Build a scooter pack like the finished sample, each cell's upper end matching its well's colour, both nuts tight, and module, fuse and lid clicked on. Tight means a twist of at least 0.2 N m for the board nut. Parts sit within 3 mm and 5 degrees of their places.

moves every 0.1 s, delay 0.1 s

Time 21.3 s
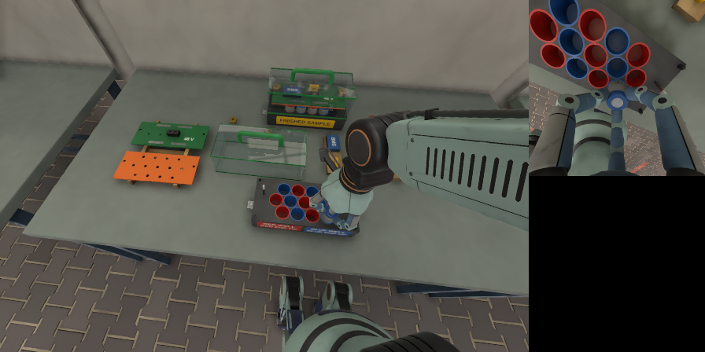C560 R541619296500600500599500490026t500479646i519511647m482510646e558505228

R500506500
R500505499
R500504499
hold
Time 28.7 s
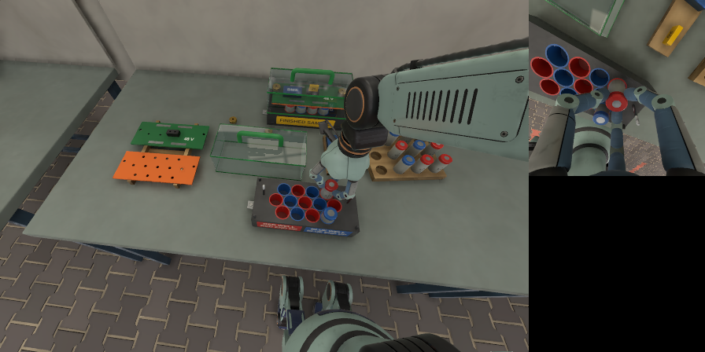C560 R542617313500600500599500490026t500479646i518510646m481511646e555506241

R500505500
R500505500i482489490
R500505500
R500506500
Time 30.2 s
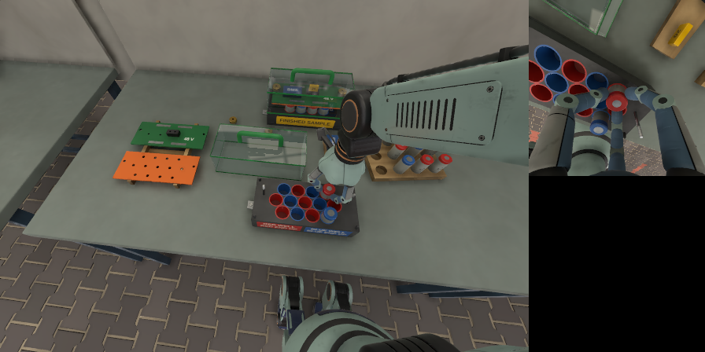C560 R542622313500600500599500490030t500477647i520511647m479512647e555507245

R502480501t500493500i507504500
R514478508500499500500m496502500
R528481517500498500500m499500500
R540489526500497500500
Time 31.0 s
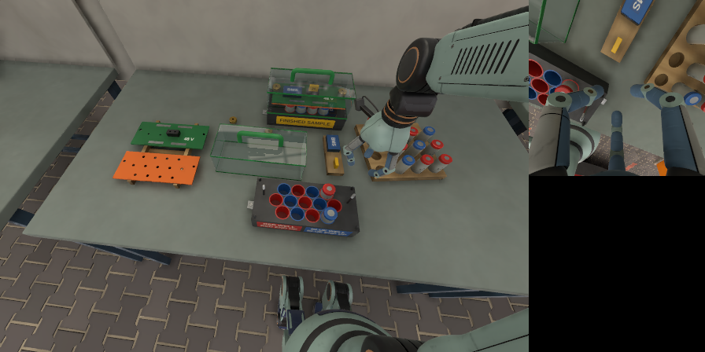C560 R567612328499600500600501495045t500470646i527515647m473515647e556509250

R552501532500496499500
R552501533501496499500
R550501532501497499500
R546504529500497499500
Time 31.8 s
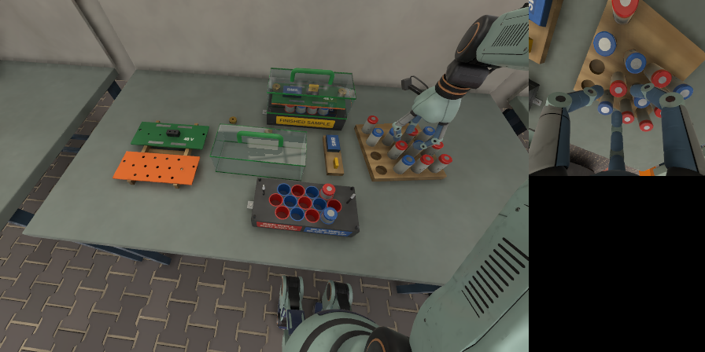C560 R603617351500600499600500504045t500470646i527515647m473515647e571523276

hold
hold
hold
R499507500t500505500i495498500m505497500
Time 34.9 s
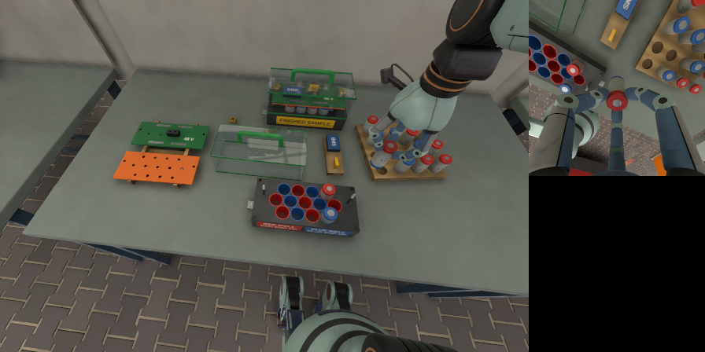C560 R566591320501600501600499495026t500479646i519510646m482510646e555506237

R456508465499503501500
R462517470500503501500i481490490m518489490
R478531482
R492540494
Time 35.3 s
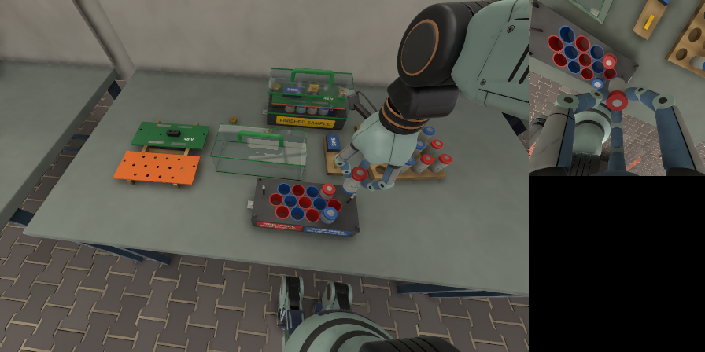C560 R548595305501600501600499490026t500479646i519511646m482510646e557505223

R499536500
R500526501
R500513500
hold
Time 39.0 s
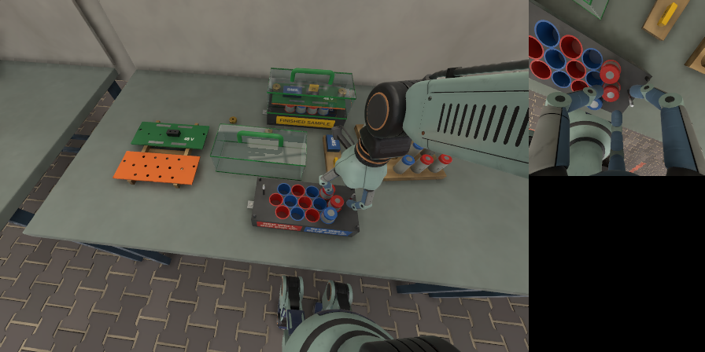C560 R549612308500600501600500490044t500469646i526515647m474515647e556505233

R528490549500497500500
R530497553500497500500
R531500554500497500500
R532501554501497499500
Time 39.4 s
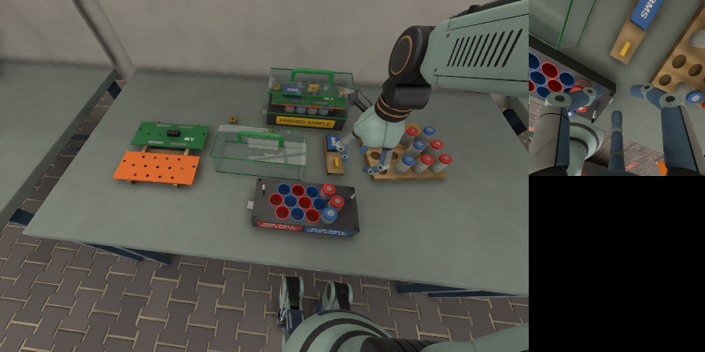C560 R561608329499600499600501495045t500469646i526515647m474515647e556508248

R531501553501497499500
R531501553501497500500
R530502553501497500500
R530502553500497499500
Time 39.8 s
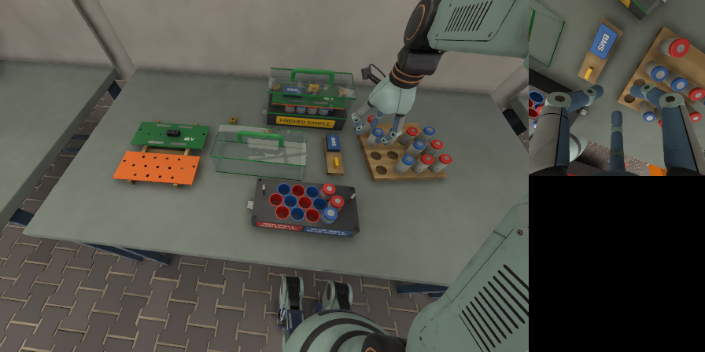C560 R574608352499600500600501499045t500469646i526515647m474515647e560517269

R530505552500497499500
R526513546501497499500
R521521536
R513523522501499500500
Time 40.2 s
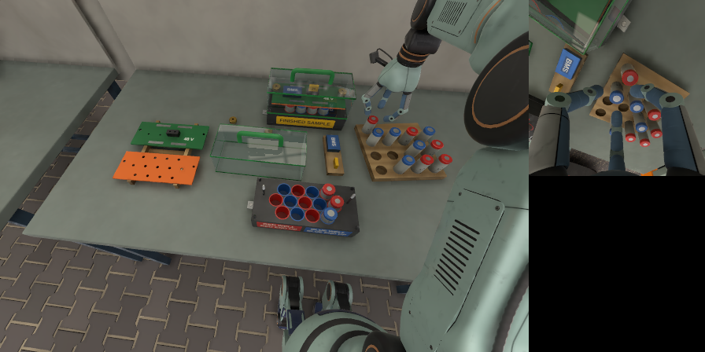C560 R586611373500600499600500504045t500469646i526515647m474515647e566532288

R506522510
R501513504
hold
hold
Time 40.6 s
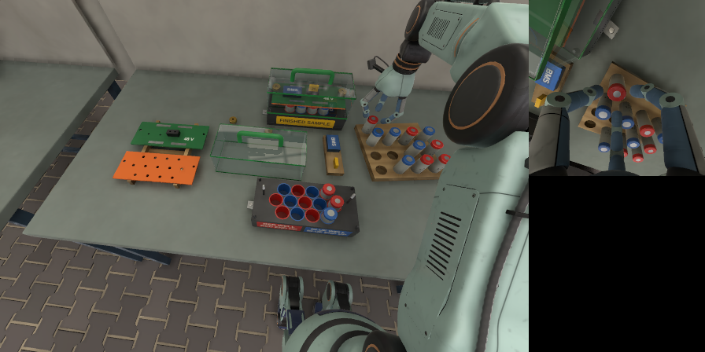C560 R588619378500600500600500504045t500469646i526515647m474515647e569540295

hold
R500507499t500504500i496497500m505497500
R500514499
R500515499t500504500i495497500
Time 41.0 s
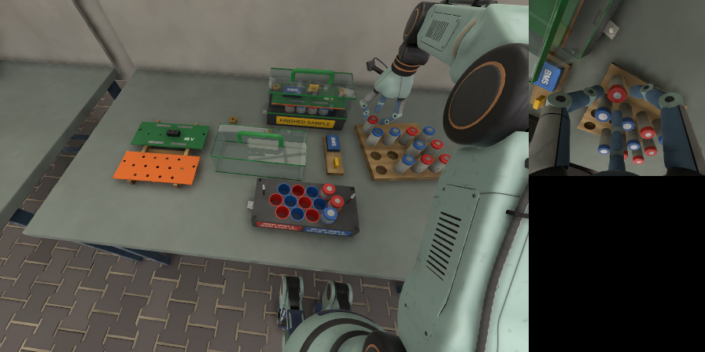C560 R588621377500600500600500504041t500471646i525514647m476514647e569539295

R500512500t500504501i495498500m505497500
R500507500t500504501i495498500m505497500
Rt500505500i495497500m505497500
Rt500506500i500500499m501500500
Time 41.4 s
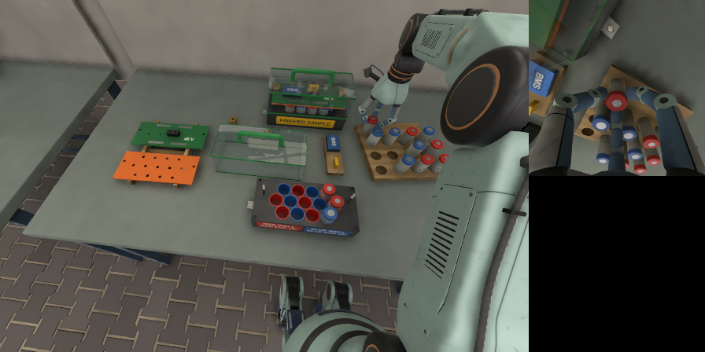C560 R588625377500600500600500504030t500476647i520512647m481511647e569541296

Rt500504499i496498498m505498498
Rt500509496i488493494m512493494
Rt500513493i481488490m518488490
Rt500515493i479488489m520488489
R500498500
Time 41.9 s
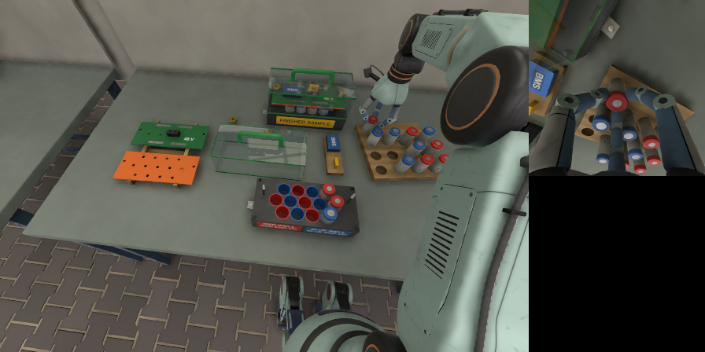C560 R588625377500600500600500504026t500479646i518511646m482510646e569541296

R500489500
R500478499
R497465497
R492456494
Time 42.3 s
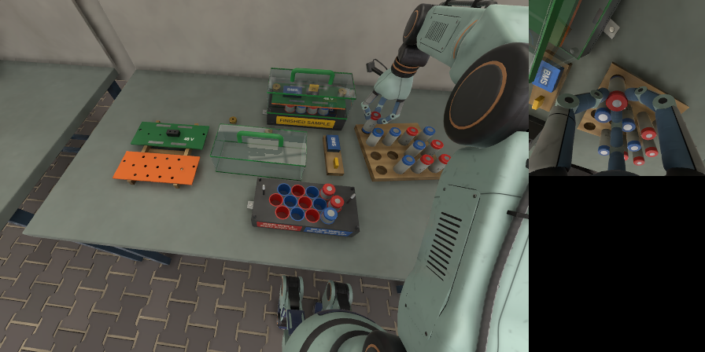C560 R588619377500600500600500504026t500479646i518511646m482510646e569539295

R479457485500501500500
R467466476500502500500
R458479469500502500500
R455491465500502500500
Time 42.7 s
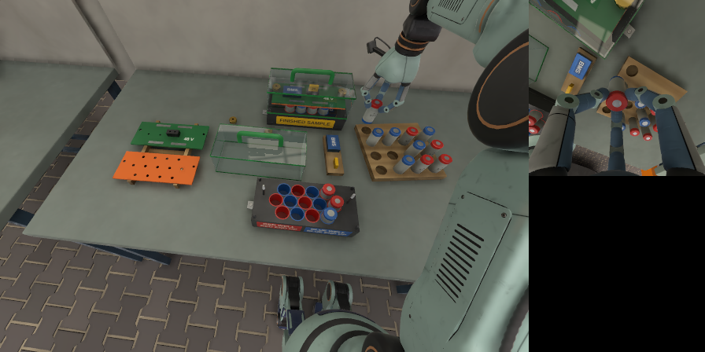C560 R578602369500600501600500502026t500479646i518511646m482510646e564529286

R454498461499503500500
R456500459499503500500
R459499457500502500500
R462499454500502501500
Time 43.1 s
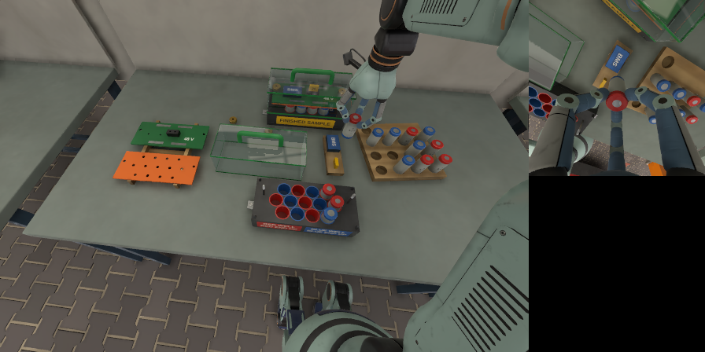C560 R558602352501600500600499499026t500479646i518511646m482510646e557517270

R465499452499503501500i481488490m520491489
R468499450499503501500
R472499448499502500500
R475499446499502500500
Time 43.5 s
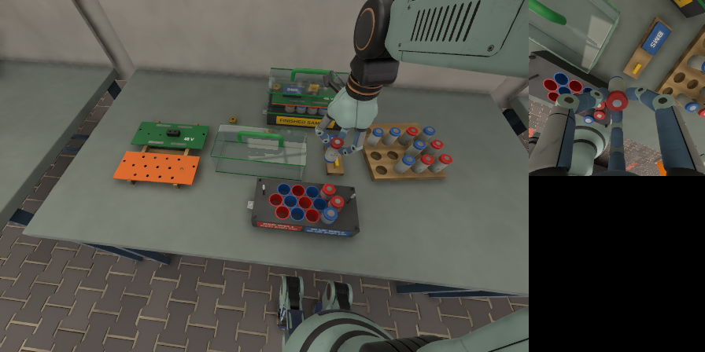C560 R544601330500600501600500495026t500479646i519511646m483510646e554509252

R477500445499503501500
R480502446499503501500
R484509451499502501500
R487516460499502500500
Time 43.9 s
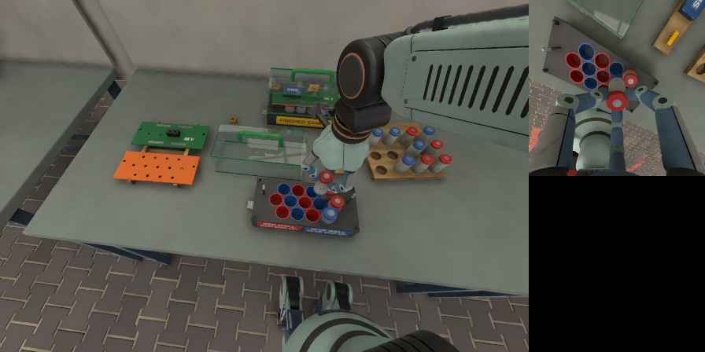C560 R534602306500600501600500491026t500479646i519511646m483510646e558505232

R491519475499501500500
R496518488
R499511496
hold
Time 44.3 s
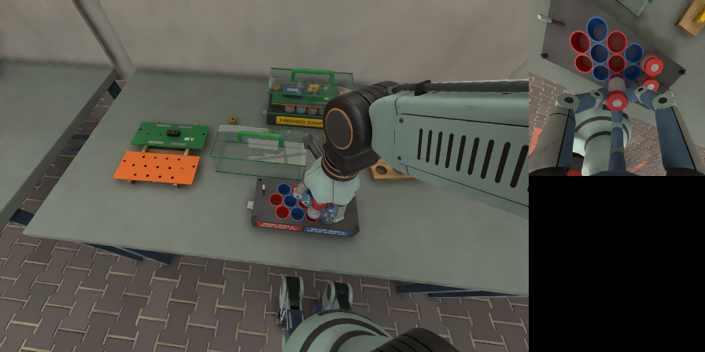C560 R531610297501600500599499490026t500479646i519511646m483510646e561505227

R500500500i480489489
hold
R500500501
R500502501
R500504500
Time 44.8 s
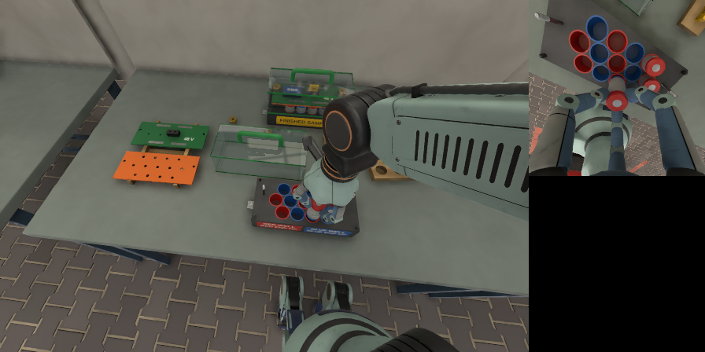C560 R531611297500600500599500490026t500479646i519511646m483510646e560505227

R500505499
R500505500
R500505500
R500506500
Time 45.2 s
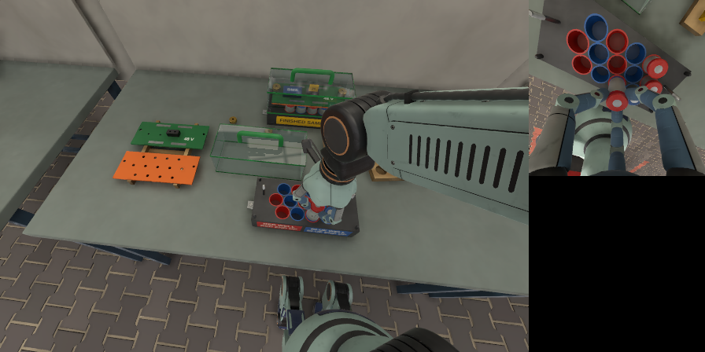C560 R531613297500600500599500490026t500479646i519511646m483510646e560505229

R500506500
R500505500
R500505500
R500505500
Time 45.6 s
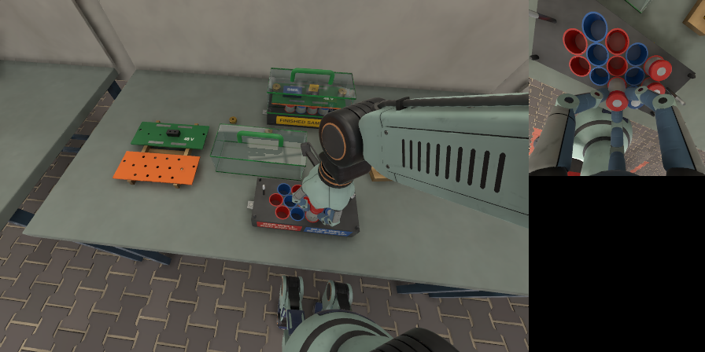C560 R531616297500600500599500490026t500479646i519511646m483510646e559505230

R500505500
R500505500
R500505500i479490489m519490490
R500505500
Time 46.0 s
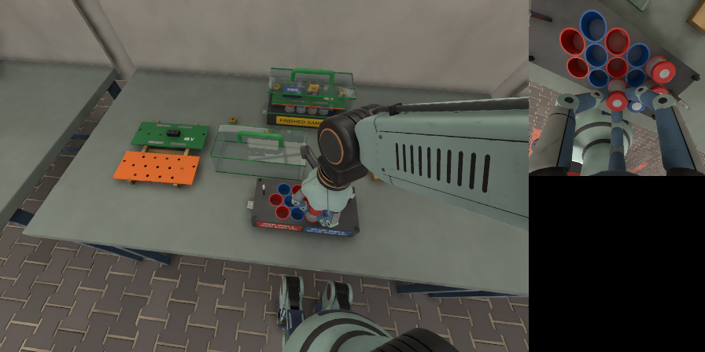C560 R531618297500600500599500490026t500479646i519511646m483510646e559505232

R500506500
R500506500
R500505500
R500504500
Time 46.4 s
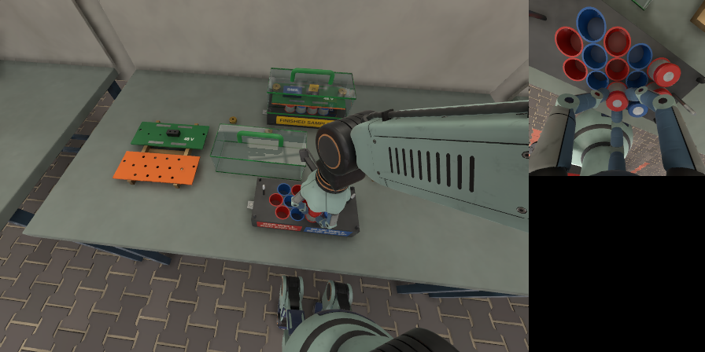C560 R531621297500600500599500490026t500479646i518511646m483510646e558505233

R500503499
hold
R500500500
hold
Rt500512494i483490491m517491491
Rt500505498i492496497m507496497
R500499500t500499500i501500500m499500500
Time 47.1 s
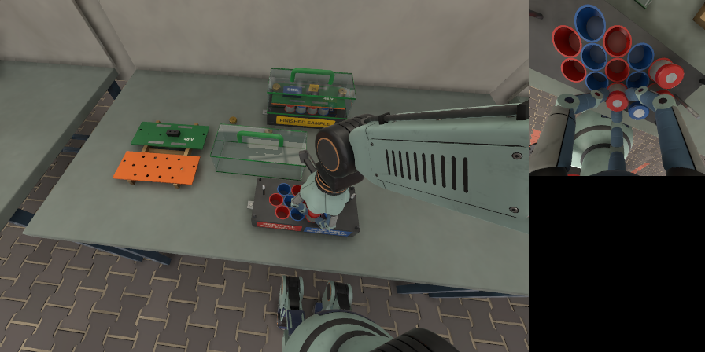C560 R531622297500600500599500490026t500479646i518511646m482510646e558506234

Rt500497500i502502500m498502500
R500498500t500496500i504502500m497502500
R500491500t500492500i507504500m492505500
R501481500i506503500m493504500
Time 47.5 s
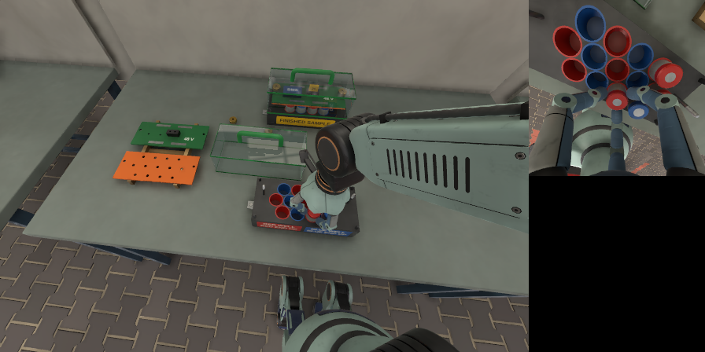C560 R531621297500600500599500490034t500475647i522513647m479512647e558505234

R510474505t500496500
R521473512500499500500i501500500
R535482520500498500500
R547494526500497500500
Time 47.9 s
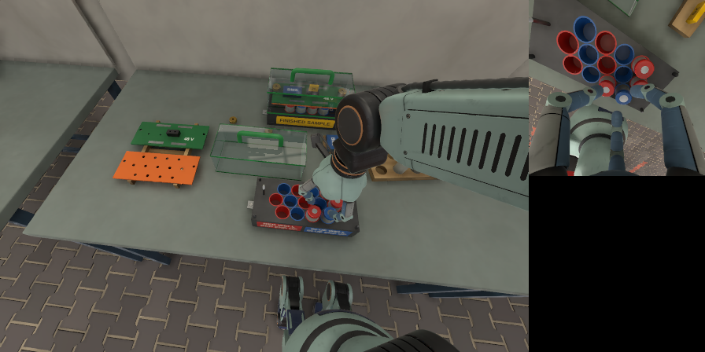C560 R537611300500600500600500491046t500469647i526516647m473516647e559505228

R554500530500497500500
R555501530500497499500
R554501530500497499500
R554501530500496499500
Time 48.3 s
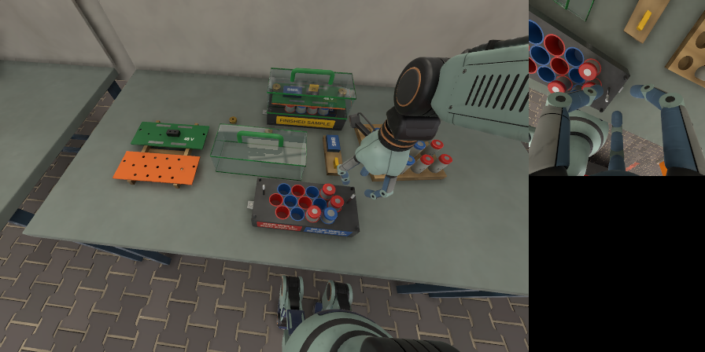C560 R560610313499600500600501495046t500469647i526515647m473516647e555506235

R555501530500496499500
R555501530500497499500
R554501530501497499500
R554501530501497499500
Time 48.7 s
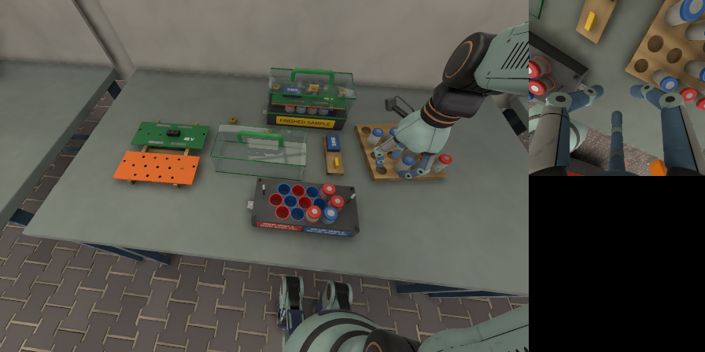C560 R584610326499600499600501500046t500469647i526515647m473516647e558509251

R548507527500497499500
R539514522
R524520514
R509522505501499499500
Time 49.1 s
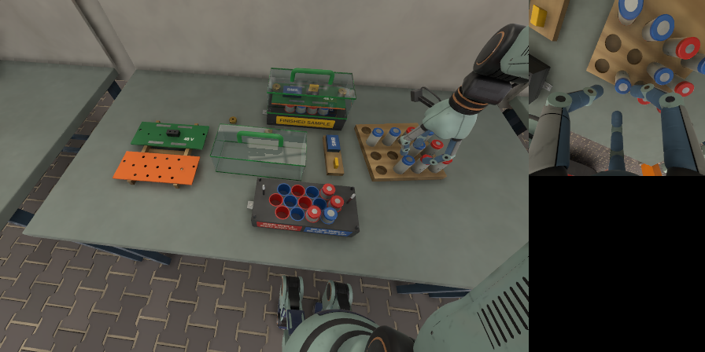C560 R603614337499600499600501504046t500469647i526515647m473516647e567515265

R501516500
hold
hold
hold
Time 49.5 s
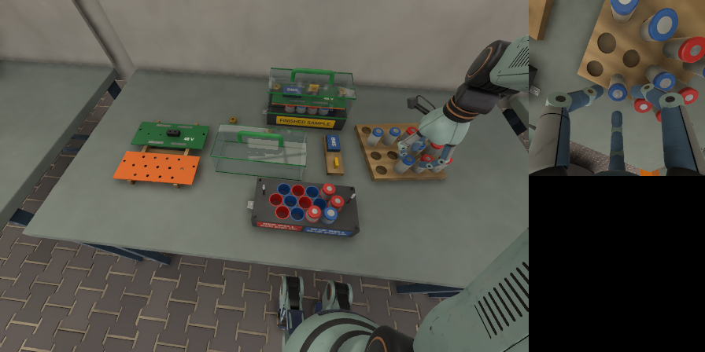C560 R604619337500600500600500505046t500469647i526515647m473516647e569517268

R500507501t500504500i497498500m503498500
R500513501t500505500i495497500m505497500
R500514501t500505500
R500511500t500505500i495497500m505497500
